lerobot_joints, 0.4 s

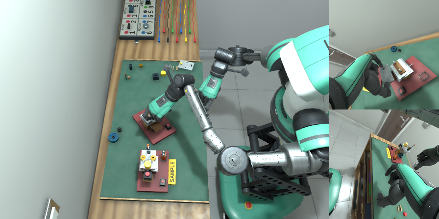R joints 47 38 -25 135 71 -97 6, 378 -80 126, -2 0 -100, 51 86 -1, 39, tips 15 10 115, 15 84 116, 6 43 75, -10 40 66, -21 39 60. L joints 94 11 -71 78 43 -104 85, 607 2 149, 1 -5 -100, -88 -48 1, 34, tips 15 -13 111, 15 -80 111, 6 -45 63, -10 -43 56, -22 -42 52. Torso joints 217. Base. Camera 559 662 1157, 2 -57 -82, -100 -2 0
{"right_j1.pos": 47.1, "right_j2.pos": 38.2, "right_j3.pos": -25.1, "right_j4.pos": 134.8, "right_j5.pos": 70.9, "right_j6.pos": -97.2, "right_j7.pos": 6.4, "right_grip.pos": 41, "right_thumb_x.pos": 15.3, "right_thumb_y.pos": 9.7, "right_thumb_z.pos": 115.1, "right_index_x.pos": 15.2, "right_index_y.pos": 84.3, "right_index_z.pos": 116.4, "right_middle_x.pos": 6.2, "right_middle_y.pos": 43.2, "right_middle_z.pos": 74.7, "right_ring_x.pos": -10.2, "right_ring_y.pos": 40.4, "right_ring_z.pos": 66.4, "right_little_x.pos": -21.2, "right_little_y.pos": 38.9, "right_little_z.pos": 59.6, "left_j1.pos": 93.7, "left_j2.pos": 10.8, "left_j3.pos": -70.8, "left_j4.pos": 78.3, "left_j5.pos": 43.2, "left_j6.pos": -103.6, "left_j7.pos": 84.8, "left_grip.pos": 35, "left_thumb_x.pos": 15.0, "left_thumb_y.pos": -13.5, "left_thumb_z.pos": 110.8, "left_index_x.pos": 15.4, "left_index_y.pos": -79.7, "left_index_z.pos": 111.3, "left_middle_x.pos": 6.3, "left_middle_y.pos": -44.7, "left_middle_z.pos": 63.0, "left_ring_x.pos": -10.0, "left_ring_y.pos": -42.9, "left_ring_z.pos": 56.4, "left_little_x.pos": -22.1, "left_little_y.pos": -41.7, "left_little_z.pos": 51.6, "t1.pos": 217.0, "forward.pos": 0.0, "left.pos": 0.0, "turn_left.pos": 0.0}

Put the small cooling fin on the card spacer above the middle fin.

{"right_j1.pos": 47.1, "right_j2.pos": 38.1, "right_j3.pos": -25.1, "right_j4.pos": 134.8, "right_j5.pos": 70.9, "right_j6.pos": -97.2, "right_j7.pos": 6.4, "right_grip.pos": 41, "right_thumb_x.pos": 15.2, "right_thumb_y.pos": 9.3, "right_thumb_z.pos": 115.2, "right_index_x.pos": 15.2, "right_index_y.pos": 83.9, "right_index_z.pos": 116.2, "right_middle_x.pos": 6.3, "right_middle_y.pos": 43.3, "right_middle_z.pos": 74.0, "right_ring_x.pos": -10.3, "right_ring_y.pos": 40.7, "right_ring_z.pos": 65.7, "right_little_x.pos": -20.9, "right_little_y.pos": 38.8, "right_little_z.pos": 59.7, "left_j1.pos": 96.2, "left_j2.pos": -0.5, "left_j3.pos": -71.8, "left_j4.pos": 60.1, "left_j5.pos": 40.2, "left_j6.pos": -100.8, "left_j7.pos": 86.0, "left_grip.pos": 20, "left_thumb_x.pos": 15.1, "left_thumb_y.pos": -23.4, "left_thumb_z.pos": 109.0, "left_index_x.pos": 16.6, "left_index_y.pos": -69.7, "left_index_z.pos": 109.1, "left_middle_x.pos": 6.3, "left_middle_y.pos": -44.7, "left_middle_z.pos": 62.6, "left_ring_x.pos": -10.0, "left_ring_y.pos": -43.2, "left_ring_z.pos": 56.1, "left_little_x.pos": -21.8, "left_little_y.pos": -41.7, "left_little_z.pos": 51.6, "t1.pos": 216.9, "forward.pos": 0.0, "left.pos": 0.0, "turn_left.pos": 0.0}
